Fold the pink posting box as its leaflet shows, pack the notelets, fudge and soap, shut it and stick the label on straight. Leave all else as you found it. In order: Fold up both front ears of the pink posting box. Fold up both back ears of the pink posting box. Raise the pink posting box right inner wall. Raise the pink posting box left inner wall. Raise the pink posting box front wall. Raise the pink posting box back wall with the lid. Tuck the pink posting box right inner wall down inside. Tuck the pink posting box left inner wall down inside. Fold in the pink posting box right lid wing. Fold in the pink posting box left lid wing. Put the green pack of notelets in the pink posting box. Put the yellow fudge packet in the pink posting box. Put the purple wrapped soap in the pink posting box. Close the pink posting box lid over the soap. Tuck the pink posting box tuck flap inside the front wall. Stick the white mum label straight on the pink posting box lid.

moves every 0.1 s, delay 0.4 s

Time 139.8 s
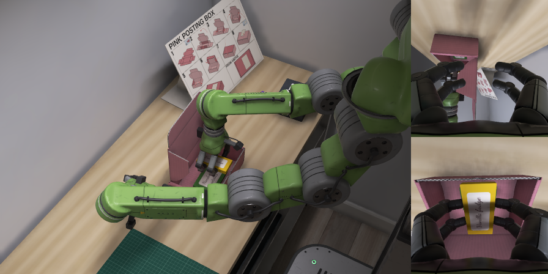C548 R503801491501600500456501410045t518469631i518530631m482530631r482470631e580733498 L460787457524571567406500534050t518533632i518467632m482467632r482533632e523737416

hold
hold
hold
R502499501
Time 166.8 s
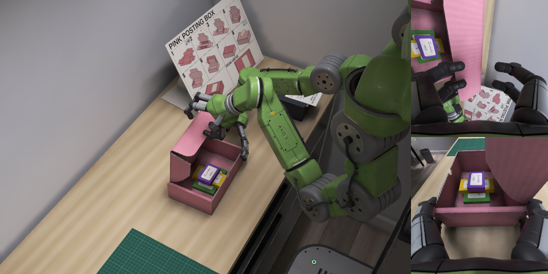C548 R509812516461547421411500545126t519421642i518581641m482582641r482419642e589743529 L493766501438572531435431532047t518532631i518468630m482468630r482532631e571757426

L501505499496500493500
L502508499493500486500i500499501
L503510499491500483500m500499501
Rt499518506i501471509m501457510r501547509 L505511497491500482500t500500501i500500501
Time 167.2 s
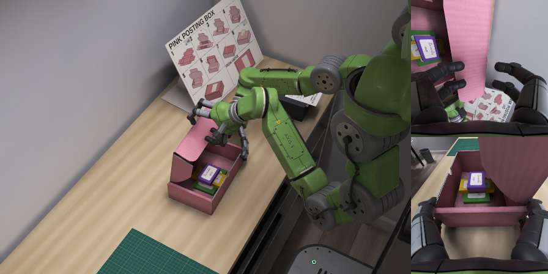C548 R509812516461547421411500545126t519421642i518581641m482582641r482419642e589743529 L493770500436570532438428531048t518532631i518468631m482468631r482532631e574759423

L508513496491500482500t500498500i500504499m500504499r500496499
L510515495492500484500t500494498i500509497m500509497r500490497
L512518493t500489495i500517493m500517493r500482493
L515525492500500500500t500485495i500523489m500523489r500476490
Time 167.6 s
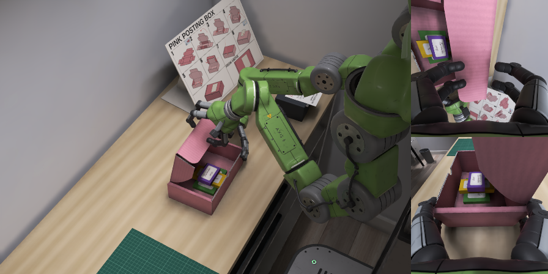C548 R509812516460547421411500545126t519421642i518581641m482582641r482419642e589743529 L495773500448581526428441536048t518532631i518468631m482468631r482532631e569756428

L515530492503500506500t500493499i500514494m500514494r500485495
Ri501472509m501456510r501548509 L513530493504501509500t500498503i500504501m500504501r500495502
L510529494504501509500t500511506i500481510m500481510r500520512
L508531496504500508500t500508505i500480512m500480512r500522514
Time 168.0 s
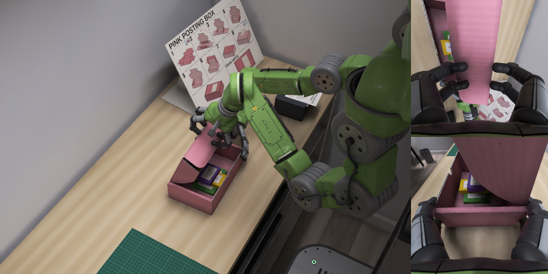C548 R509812516460547421411500545126t519421643i518581641m482582641r482419642e589743529 L499777497465592518418460541031t518524627i518477627m482477627r482524626e565753432

L506532498504499508500t500509503i500474512m500475512r500522510
Rt499514504i501470510m501453512r501544508 L504530499504500508500t500501501i500484510m500485511r500503501
L503526499502500504500t500504500i500487505m500488506r500500498
L504522499500500500500t500503500i500495502m500496503
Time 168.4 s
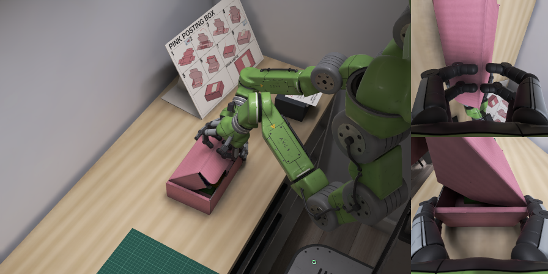C548 R509812516460547421411500546126t519423643i518583640m482584640r482421643e588743529 L505787494455586523423450539015t518519627i518488621m482488621r482512623e575758421

Ri501470510m501452512r501543508 L503516500499499499500i500498501m500499502
Li500498502m500500503
Rt501513504i501469511m501451512 Li500497502m500499504
R504502497500497500500 Li500497502m500499504
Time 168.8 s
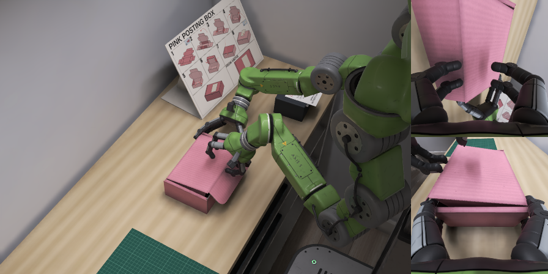C548 R509812517459547422412500547126t518424644i518584640m482585639r482422643e589743529 L508798493449582526427443537048t518526631i518463633m482462633r482529631e581760413

L500504501501500501500i500497502m500499504
Rt500512504i500468511m500450512 L503494499i500497502m500499504
L507482497i500497502m500499503e502501496
L509471496i500501500e501500497
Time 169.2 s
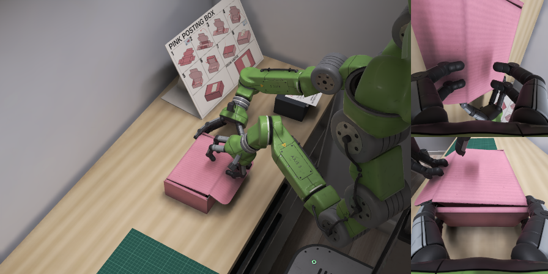C548 R509812517459547422412500547126t518424644i518584639m482585639r482422643e589743529 L509800492451583525426445538045t518529630i518468632m482467631r482529630e581760413

L510465495i500504498m500501500
Ri500468510m500450511 L507461497i500505497m500501499
L504459498m500502498
L501457499m500502498
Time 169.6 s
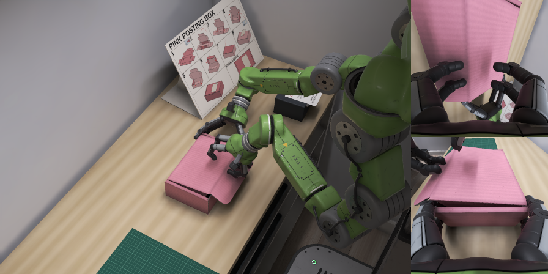C548 R509812517460547422411500546126t519423643i518584640m482584640r482421643e589743529 L510797492451583526426445538047t518529631i518466633m482468634r482529630e581760412

R503502498 L500459500m500502498
L500472500
Ri500470510m500449511
hold
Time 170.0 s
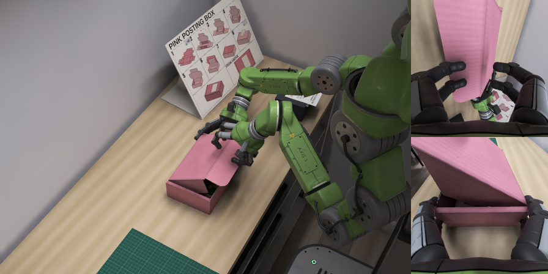C548 R509812516460547421411500545126t519422643i518583640m482584640r482421643e589743529 L513782490450583526426444537043t518529631i518470631m482469633r482529630e581759413

hold
Ri500469510
hold
L501500501
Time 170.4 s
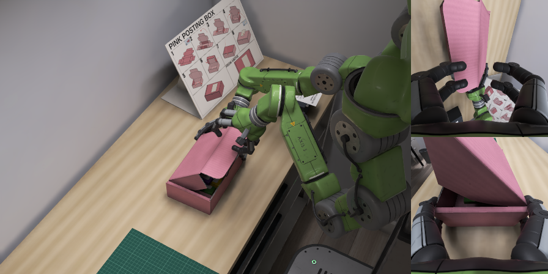C548 R509812516460547421411500545126t519422643i518583641m482583640r482421643e589743529 L513771490450583526426444538042t518529631i518471630m482471631r482529630e578757416

hold
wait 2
Rm500448511 L512511494498500497500t500502500i500497500m500497499r500503500
L520524489497501494500
L516532491497501495500t500502500i500498500m500498500
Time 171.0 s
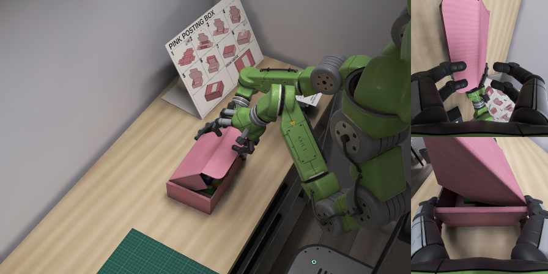C548 R509812516460547421411500545126t519422643i518582641m482583640r482420642e589743529 L513771491450583526426444537042t518529631i518471630m482471631r482529630e578757417

L504534498
L490525506
L479510511
L475492513
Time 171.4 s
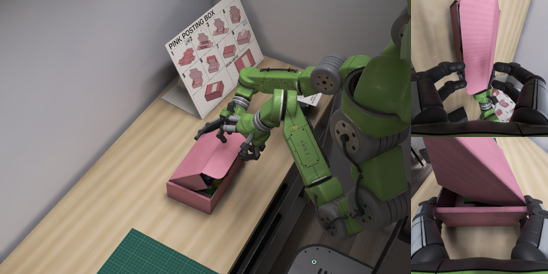C548 R509812516460547421411500545126t519421643i518582641m482583641r482420642e589743529 L518777488454586524424449539046t518531630i518469630m482469630r482531630e580757414

L476480512
L477471512
L476467512
L473468514
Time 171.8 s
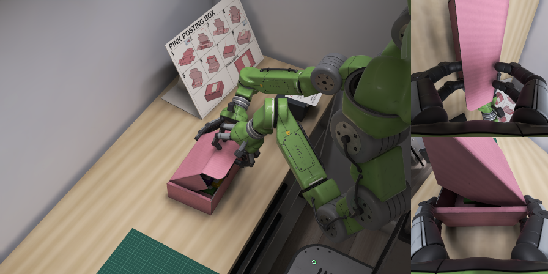C548 R509812516460547421411500545126t519421643i518582641m482583641r482420642e589743529 L512786491455587523423450540047t518531631i518469630m482469631r482532630e579759414

Rt499514505i500471509r500547509 L470471515500500499500
L468475517499500498500
L466479517498500497500
L465485518497500493500e461478534
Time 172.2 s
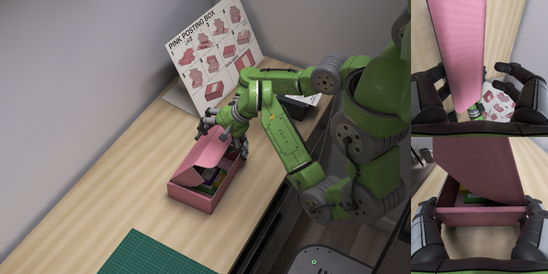C548 R509812516460547421411500545126t519421643i518582641m482582641r482420642e589743528 L502774496455587523423450540047t518531631i518468631m482469631r482532630e572756426

L465491518495500490500e458474536
L465495518494500489500
L465498518495500490500m500500499
L465501518497500494500
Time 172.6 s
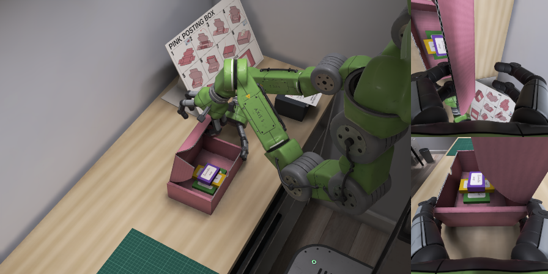C548 R509812516460547421411500545126t519421642i518581641m482582641r482420642e589743528 L488765504459589521421454541048t518531631i518468631m482468631r482532630e559749439

L465503518
Ri500472509r500548509 L467507517i500502500
L469511516
L472514515m500502499
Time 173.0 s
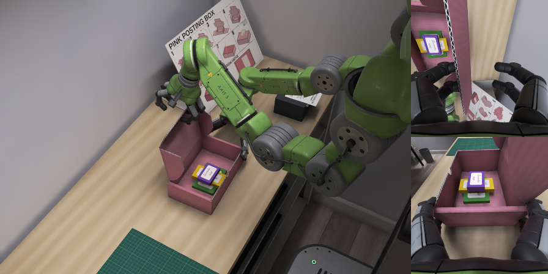C548 R509812517460547421411500545126t519420642i518582641m482582641r482419642e589743528 L473764511474596513415471544048t518532631i518468631m482468631r482532630e542737453

L478513511i500503499m500502500
L499502500m500502500
L521489489m500502500
L535484482i500503499m500502500
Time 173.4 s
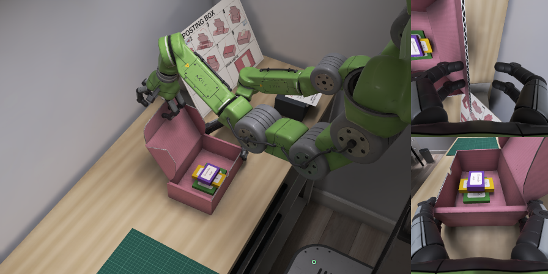C548 R509812517461547421411501545126t519420642i518582640m482582641r482419642e589743528 L459768518475596512415472545049t518532631i518467631m482467630r482532630e531729460

L537485481
L537490481501500501500
L538494481501500502500
L539499480503500506500m500499500
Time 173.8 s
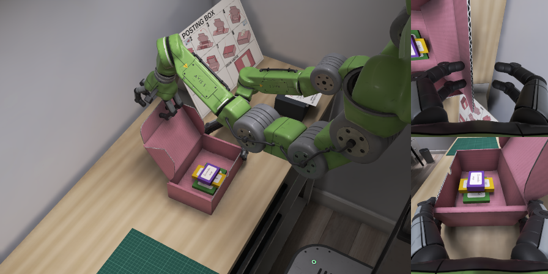C548 R509812517461547421411501545126t519420642i518582640m482582641r482419642e589743528 L460767518474596513415471544047t518532631i518468631m482469630r482532630e530729460

Ri500473509r500550509 L540502479505500510500
L539502479506500511500i500499500
L538498480505500510500
L533490482503500507500e526515478
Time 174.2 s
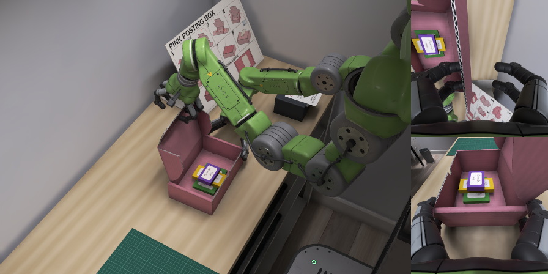C548 R509812516461547421411500545126t519420642i518581641m482582641r482419642e589743528 L476763510470594516416467544046t518532631i518469630m482470630r482532630e542737453

L525483486501499504500
L508479496502500504500
L492479505503500505500
L482479509504500507500
